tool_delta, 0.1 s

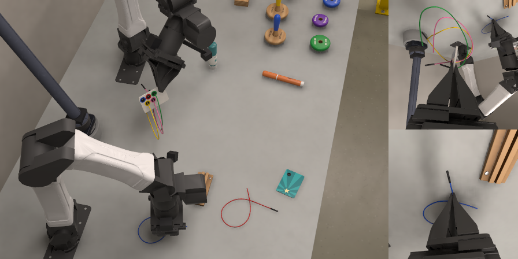R -111 1266 637, 0 100 1, 100 0 4, 1. L -121 1081 877, -50 68 -53, 48 -29 -83, 2. Camera 1278, -3 82 57, 100 4 0

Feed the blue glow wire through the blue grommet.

R500499500501500500499 L500501501500500500498
